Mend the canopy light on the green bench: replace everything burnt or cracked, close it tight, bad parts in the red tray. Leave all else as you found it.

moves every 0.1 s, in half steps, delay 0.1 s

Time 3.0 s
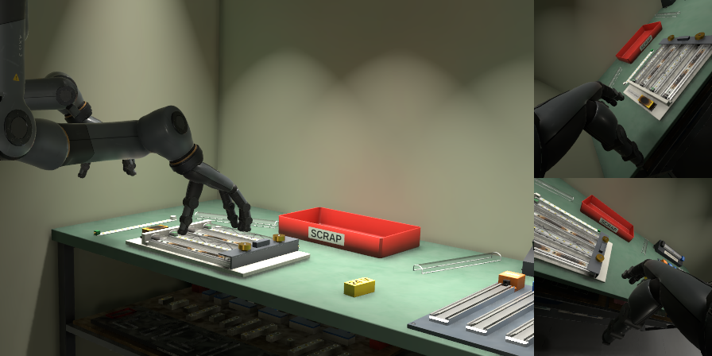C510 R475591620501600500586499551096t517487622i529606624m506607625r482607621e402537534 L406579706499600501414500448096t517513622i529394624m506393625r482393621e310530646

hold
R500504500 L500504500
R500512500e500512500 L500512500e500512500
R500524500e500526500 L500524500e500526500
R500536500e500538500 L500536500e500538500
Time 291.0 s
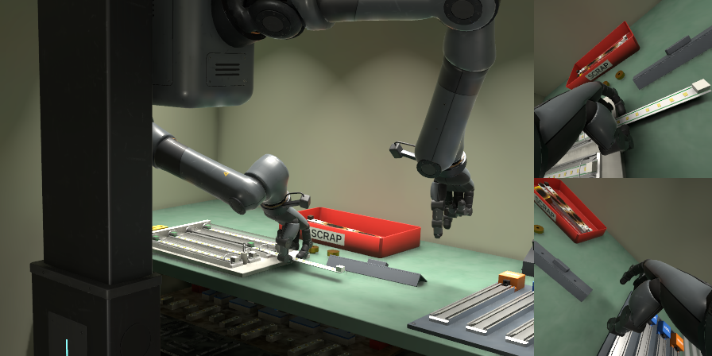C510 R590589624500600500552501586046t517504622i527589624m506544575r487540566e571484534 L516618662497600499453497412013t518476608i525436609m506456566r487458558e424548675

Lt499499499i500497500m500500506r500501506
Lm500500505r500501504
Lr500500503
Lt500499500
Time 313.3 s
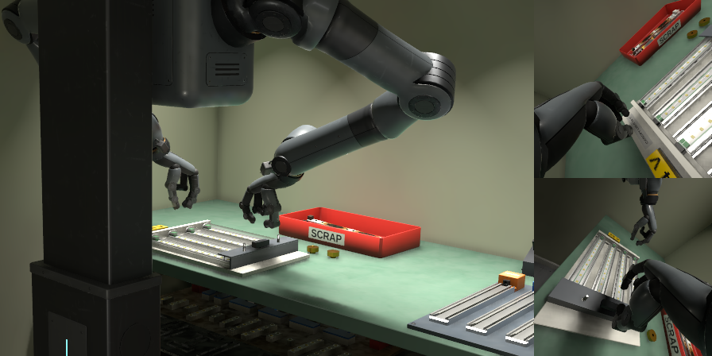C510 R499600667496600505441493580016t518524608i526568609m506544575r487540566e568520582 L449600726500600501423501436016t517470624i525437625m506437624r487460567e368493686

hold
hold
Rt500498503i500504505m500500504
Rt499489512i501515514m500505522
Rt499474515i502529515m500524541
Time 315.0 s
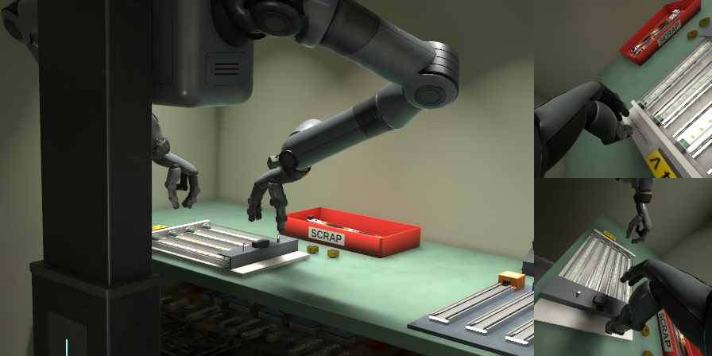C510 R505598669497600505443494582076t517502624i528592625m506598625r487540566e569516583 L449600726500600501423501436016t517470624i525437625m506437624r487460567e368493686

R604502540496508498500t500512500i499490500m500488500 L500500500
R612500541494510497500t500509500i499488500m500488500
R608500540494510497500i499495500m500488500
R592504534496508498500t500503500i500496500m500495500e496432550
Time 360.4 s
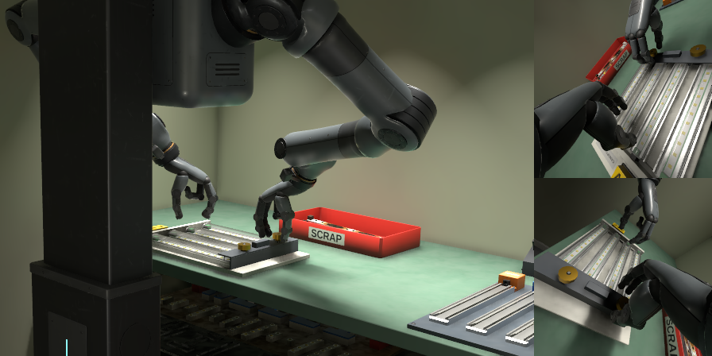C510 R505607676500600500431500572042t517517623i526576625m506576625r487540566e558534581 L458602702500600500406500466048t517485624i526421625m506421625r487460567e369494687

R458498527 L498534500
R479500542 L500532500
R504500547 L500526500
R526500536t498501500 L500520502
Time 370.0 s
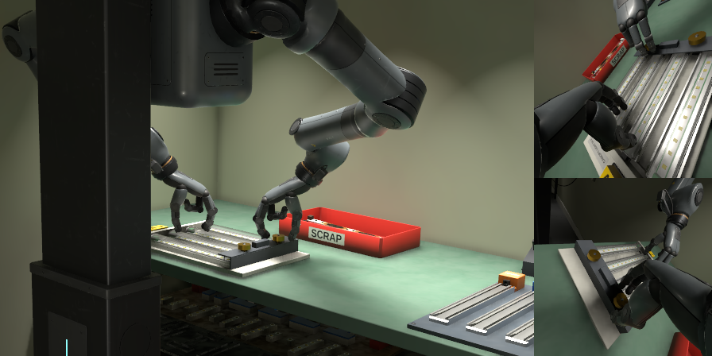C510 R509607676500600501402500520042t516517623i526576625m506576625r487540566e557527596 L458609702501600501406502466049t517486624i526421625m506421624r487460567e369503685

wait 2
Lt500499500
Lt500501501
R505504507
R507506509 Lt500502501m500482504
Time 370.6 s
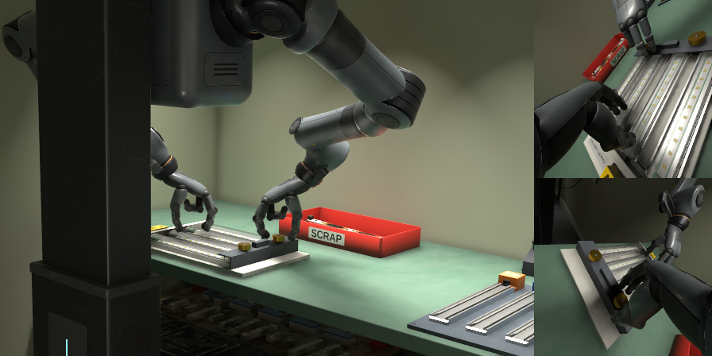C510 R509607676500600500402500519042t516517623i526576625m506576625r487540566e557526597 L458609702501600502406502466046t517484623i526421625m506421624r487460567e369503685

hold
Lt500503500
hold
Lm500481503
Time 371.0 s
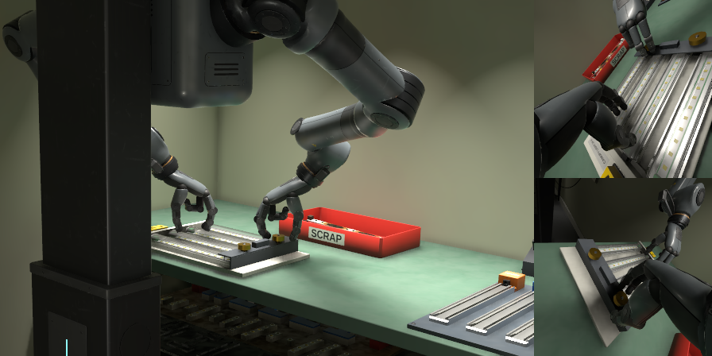C510 R510608677500600500402500519042t516517623i526576625m506576625r487540566e556527597 L458609702501600502406502466048t517485624i526421625m506422625r487460567e369503685

Rt501505500i500495500m500495500
Rt501510500i499489500m500489500 Lt500499500
Rt500512500i499488500m500488500
Rt500511500m500492500 Lm500481502
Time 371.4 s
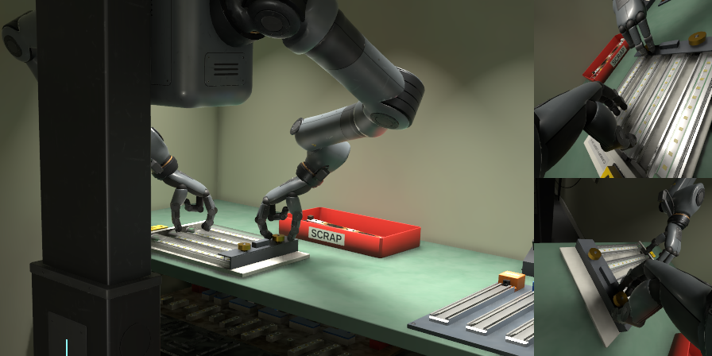C510 R509608677500600500402500519029t517523623i526569625m506569625r487540566e556527597 L458609702501600502406502466049t517486624i526421625m506421625r487460567e369503685

Rt500505500i500499500m500494500
Rt501504499i500494499m500496499
Rt503524491i499484495m500487494r500500498
Rt505536483i498478492m500482490r500500497
R503502504500504500500t504533485i498480492m500483491
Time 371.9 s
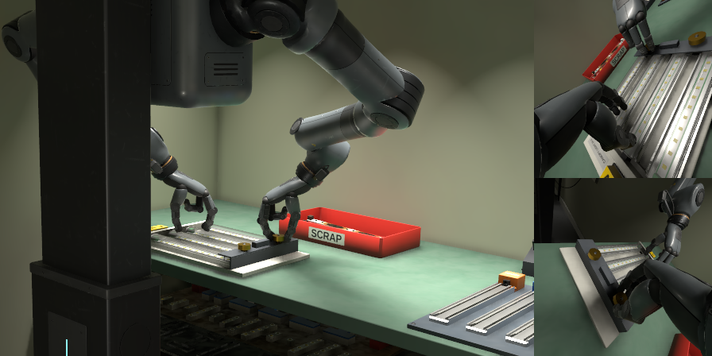C510 R509608677500600500402500519019t517529623i525565625m506563625r487540566e556527597 L458609702501600502406502466048t517485624i526421625m506421625r487460567e369503685

R502502502500510500500t505533485i498478492m500482492r500500497
R502500502500520500500t505532486r500500497
R504502502500534500500t505531487i498480493m500484493
R504502502500548500500t505529488i498481493m500485493r500500497
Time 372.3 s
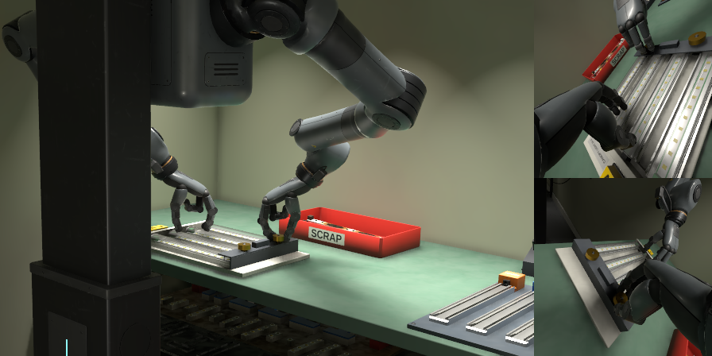C510 R509608677500600500404500527017t516530623i525565625m506562624r487540562e557527595 L458609702501600502406502466048t517485624i526421625m506421625r487460567e369503685

R504502502500560500500t505530488
R503502504500562500500r500501497
R503500504500558502500t505531487i498480493m500484493 Lt500501500
R503500504500546502500t505530488i498481493m500485493
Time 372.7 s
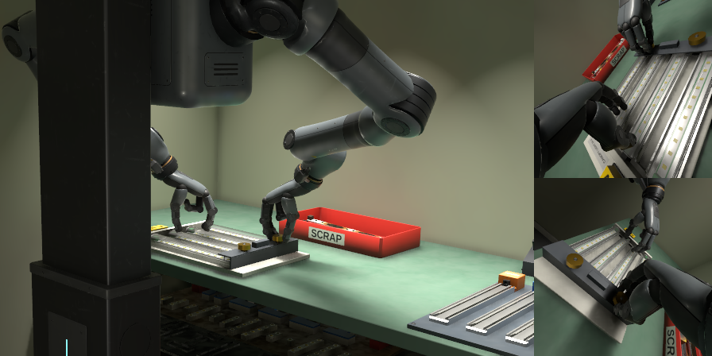C510 R509608677500600500422500562017t516530623i525565625m506562624r487540559e560529586 L458609702501600502406502466048t517485624i526421625m506421625r487460567e369503685

R503500504500530500500t505524491i499484495m500488495r500501499
R503500504500518500500t504519494i499487496m500491496r500501499
Rr500501499
Rt503518494r500501499
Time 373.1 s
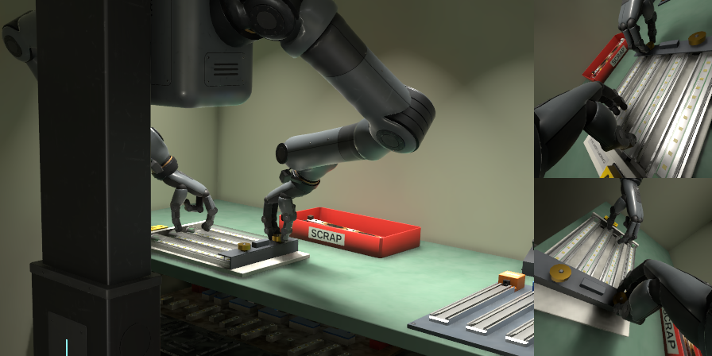C510 R509608677500600500439500580017t517529623i525565625m506562625r487542557e558535580 L458609702501600502406502466048t517486624i526421625m506421624r487460567e369503685

Rt503520494
Rt503525491i499484495m500489495
R501500504500504500500t504533486i498480493m500484493
R501500504500510500500t504531487m500485493
R503500504500520500500t504528489i499483494m500487494
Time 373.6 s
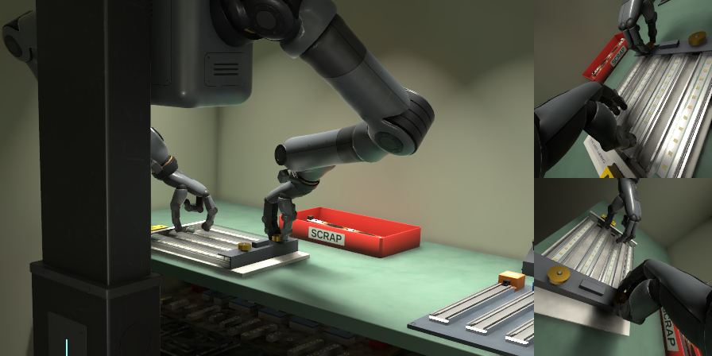C510 R509608677500600500442500581017t516529623i525564625m506561625r486543556e557535579 L458609702501600502406502466048t517486624i526421625m506421624r487460567e369503685

R503500504500534500500t504523492i499486495m500490495
R503500504500548500500t504522493i499486496m500491496
R503500504500560500500t504520493i499487496
R503500504500562500500m500492496 Lm500481503
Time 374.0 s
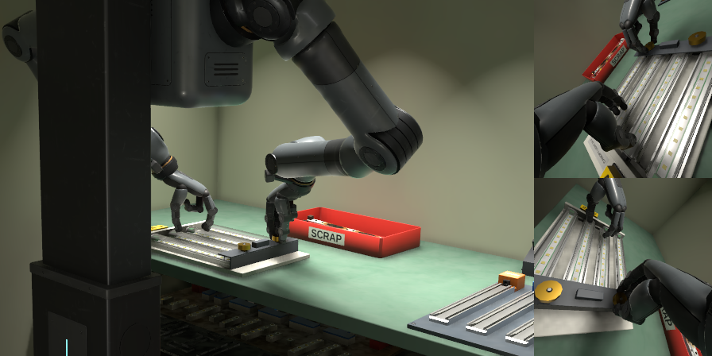C510 R509608676499600500467499594017t516529623i525564625m506561625r486543556e551542573 L458609702501600502406502466048t517486624i526421625m506421624r487460567e369503685

R503500504500556498500
R503500506500544498500t504521493m500491496 Lm500481502
R503500506500530500500t505527491i499485495m500489495e468518496
R503500504500518500500t506532488i499483494m500487494
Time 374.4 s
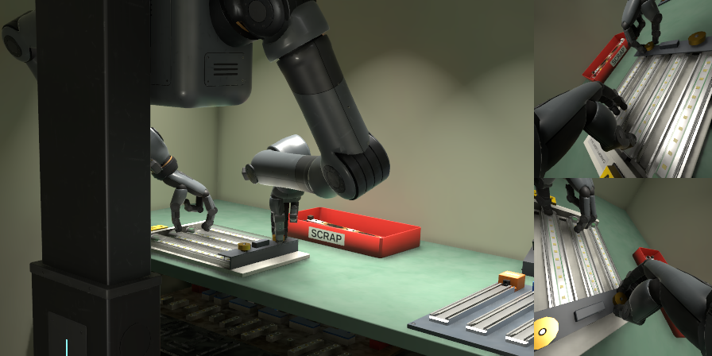C510 R509608676500600501504499600018t516528623i525563625m506561624r486543556e538552567 L458609702501600502406502466048t517485624i526421625m506421624r487460567e369503685

Rt507533486i499482493m500486493
Rt507532487
Rt507531488i499483494m500487494
hold
Rt504518495i499491497m500493497 Lt501501500m500482503
Rt500502500i500499500m500499500
Rt500499500i500501500m500501500
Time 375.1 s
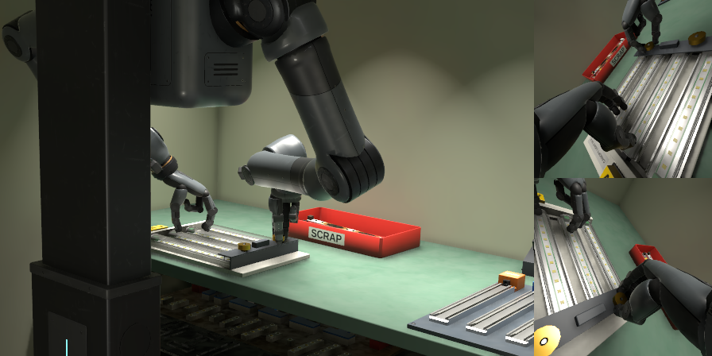C510 R509608676500600501509499600018t515528623i525564625m506562624r486543556e536553567 L458609702501600501406502466049t517486624i526421625m506420624r487460567e369503685

R503500504t500499500i500502500m500502500
Rt500499499
R501502504t500499500i500503500m500503500
Rt501495500i501506500m500507500r500499503
Rt502495500m500507500r500498506
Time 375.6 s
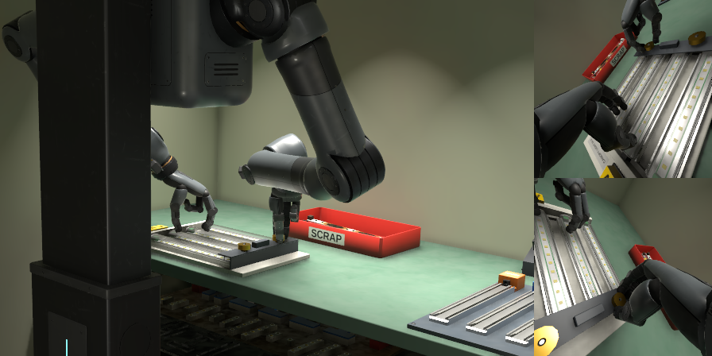C510 R509607677500600501509499600023t515525623i525566625m506564625r486543556e536553567 L458609702501600502406502466049t517486624i526421625m506421624r487460567e369503685

Rt502497500r500497507 Lt500499500
Rt501500500r500499506
Rr500500505
hold
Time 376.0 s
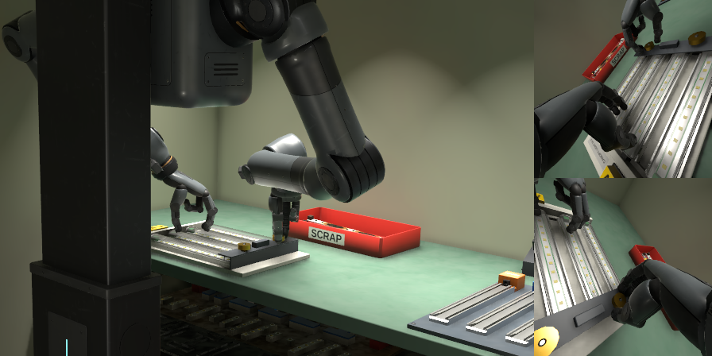C510 R509607677500600501509499600033t516521623i526571625m506571625r487540563e536553567 L458609702501600502406502466049t517486624i526421625m506421624r487460567e369503685

R504502502498496500500t500501500 Lt499499499
R504502502498486500500
R501504504500468500500 Lt499499500
R501504504500446500500
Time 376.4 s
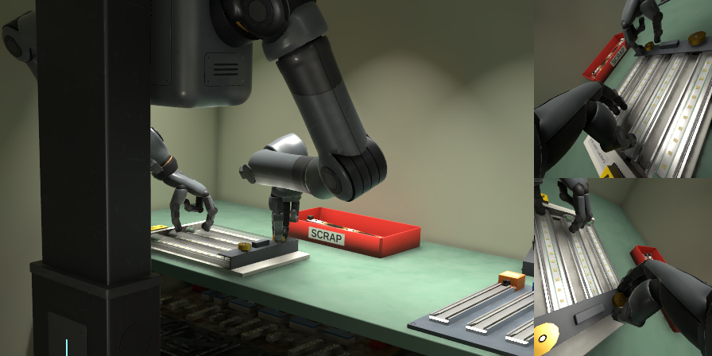C510 R509607677500600500504500600032t517522623i526572625m506571625r487541566e537553568 L458609702501600502406502466048t517485623i526421625m506421624r487460567e369503685

R504504502500426500500 Lt500500501
R504504502500412502500
R506502503498406502500 Lt501501500
R507502505498408502500
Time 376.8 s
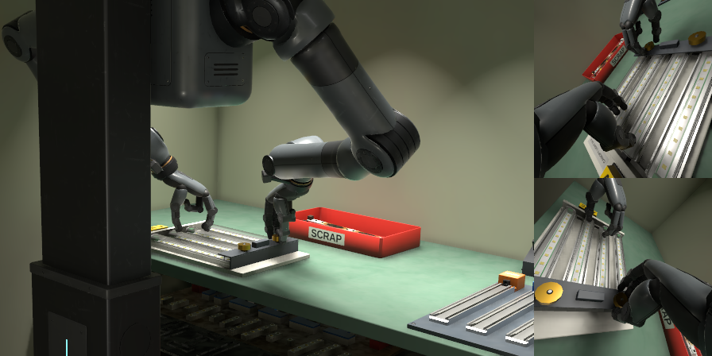C510 R509608676501600501455500589032t517522623i526572625m506571625r487541566e553541575 L458609702501600502406502466048t516485624i526421625m506421624r487460567e369503685

R505502505498412502500
R504502502498420502500e499458572
R502500502500428502500
R500500502500446502500i500499499
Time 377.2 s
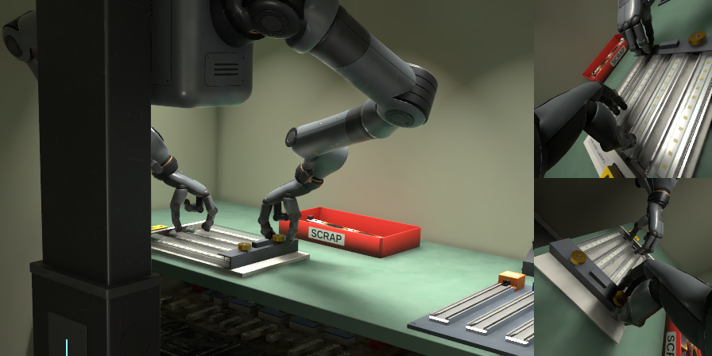C510 R510608677501600501411501545032t517522623i526572625m506571625r487541566e561525592 L458609702501600502406502466048t517486623i526421625m506421624r487460567e369503685

R501500504498468502500
R503502504498486500500 Lm500482504
hold
hold
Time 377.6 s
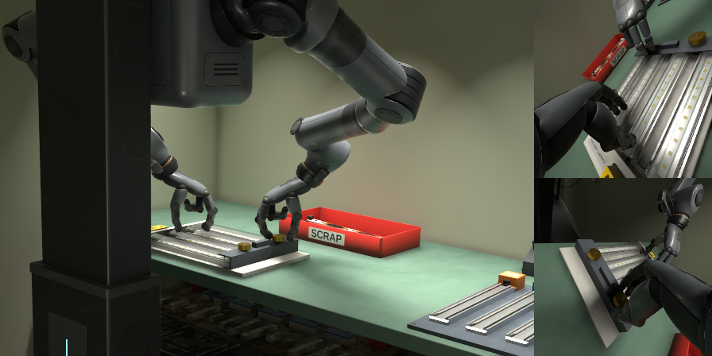C510 R509607677500600501402500519032t517522623i526571624m506571625r487541566e558524598 L458609702501600502406502466048t517486623i526421625m506421624r487460567e369503685

Ri500500501 Lm500481503
Rt500504500i500498501m500496500
Rt500509500i499492500m500495500
Rt500510500i499494500m500495500
Rt500504500i499494500m500495500
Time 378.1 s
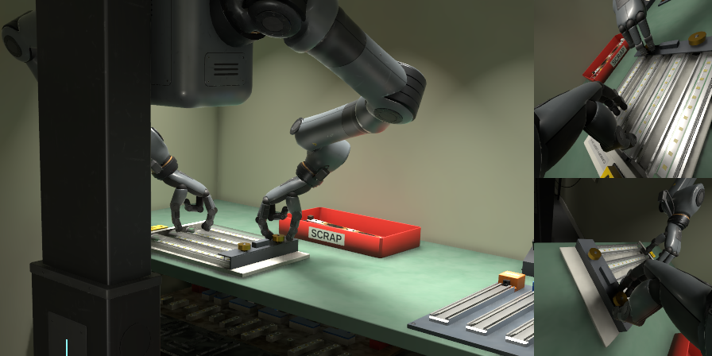C510 R509607677500600501402500519026t517526624i525568625m506568625r487541566e558524598 L458609702501600502406502466048t517486623i526421625m506421625r487460567e369503685

Rt500498500i500500499m500495500
Rt502514496i499492498m500494498 Lm500481502
Rt504535486i499482494m500486493r500500497
Rt507546476i498476491m500480489
R502502502500502502500t505538482i498480492m500483491r500500497
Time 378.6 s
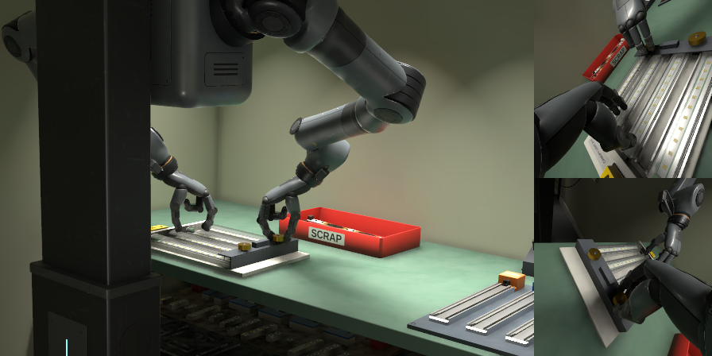C510 R509607677500600500402500519019t516529623i525565625m506564625r487541566e558524598 L458609702502600502406502466048t517486623i526421625m506421625r487460567e369503685

R501502504500508502500t506536483m500484492r500500497
R500502502500518500500t507534485i498481493m500485493r500500497
R502502502500532500500t507533485r500500497 Lt499500500
R501504504498546500500r500500497
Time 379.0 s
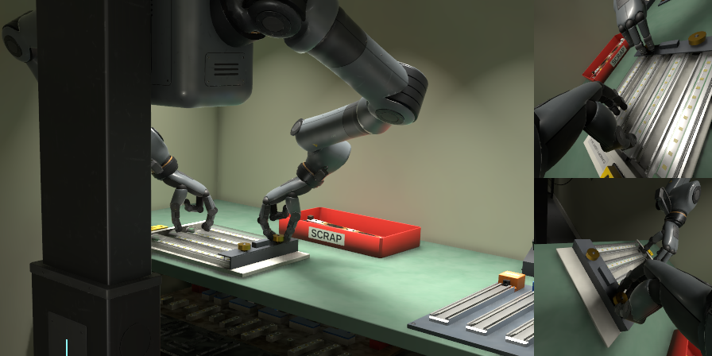C510 R509608677500600501403500526017t514530623i525565625m506564624r487541562e558525597 L458609702501600502406502466049t517486623i526421625m506421624r487460567e369503685

R501504504498558500500t507531487i499484494m500486493
R503502504500562500500t508533486i499483494m500485493r500501497
R503502506502558500500t509535485i499482494m500483493
R503502508500550500500t510534485m500483492
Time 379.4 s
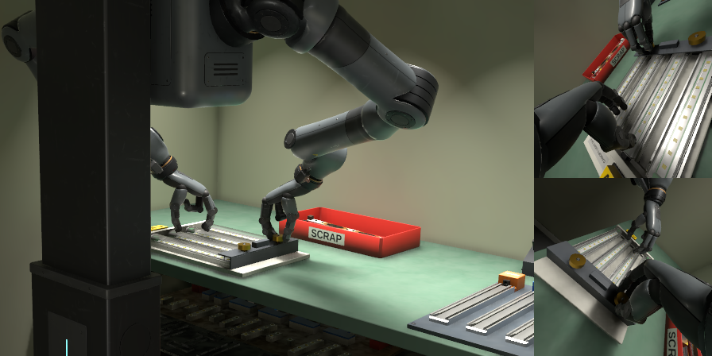C510 R509608676500600500420500560017t513531623i525564624m506565624r487541558e562526588 L458609702501600502406502466049t516486623i526421625m506420624r487460567e369503685

R505500509500536500500i499484494r500501499
R507500509500522500500t511533486m500484493
Rt511532487i499486495
R507502509500504500500
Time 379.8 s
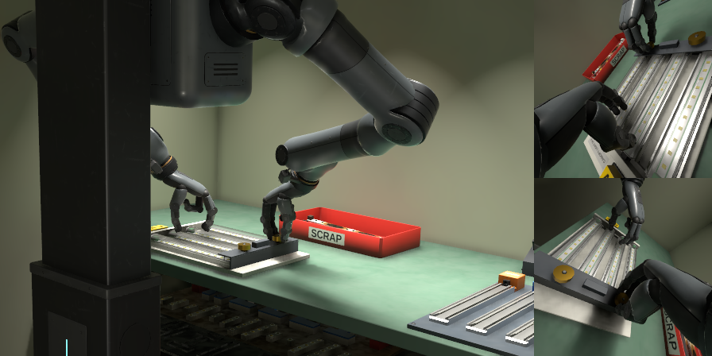C510 R509608676500600500439500579016t512531623i525563624m506565624r486542556e560532581 L458609702501600502406502466049t516486623i526421625m506420624r487460567e369503685

Rt511531487m500485493 Lt501500500
hold
Rt507521493i499491497m500490496
Rt501505499i500498499m500497499
Rt499499500i500501500m500501500
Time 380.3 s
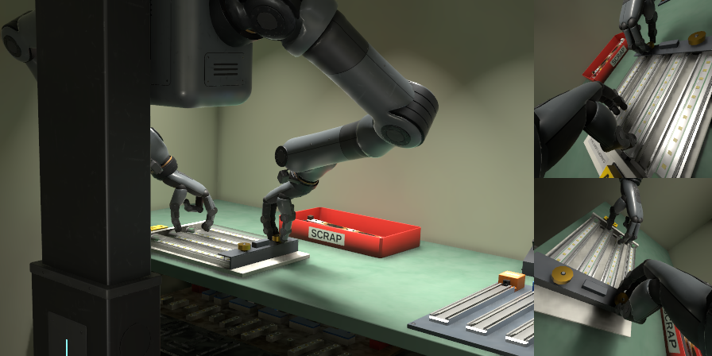C510 R509608676500600500440499580017t514530623i525563624m506565624r486542556e560532581 L458609702501600502406502466049t517486623i526421625m506420624r487460567e369503685

Rt500499500i500501500m500501500 Lm500483503
R507502507t500499500i500502500m500502500
Rt500499500i500501500m500503500
Rt501493500i501506500m500507500r500499502
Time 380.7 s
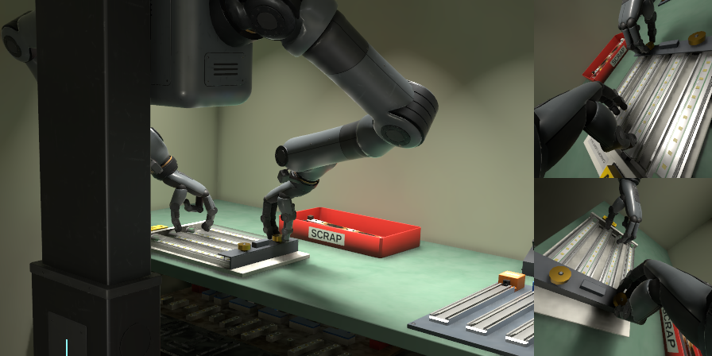C510 R509607676500600501440499580022t513527623i525566625m506566624r486542556e560532581 L458609702501600502406502466049t517486623i526421625m506421624r487460567e369503685

Rt503489500i501511500m500509500r500499505
Rt503492500m500506500r500500506
Ri500504500r500499506
Rt501500500i500499500r500499505
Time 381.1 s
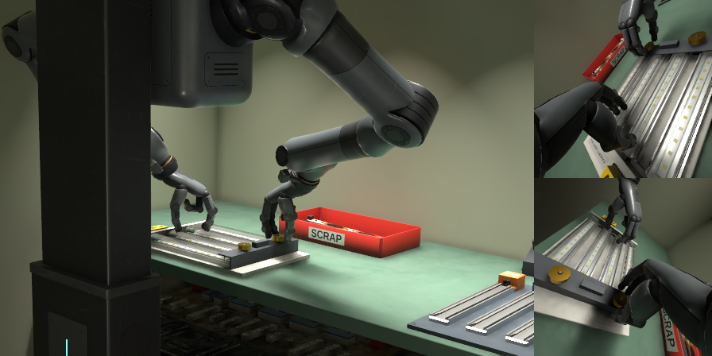C510 R509607677500600500440500580040t515518624i526576625m506575624r487541561e560532581 L458609702501600502406502466049t517486623i526421625m506421624r487460567e369503685

Rr500499504
R501500504 L502512502
R501490504 L502502502
R504476502 L502484502
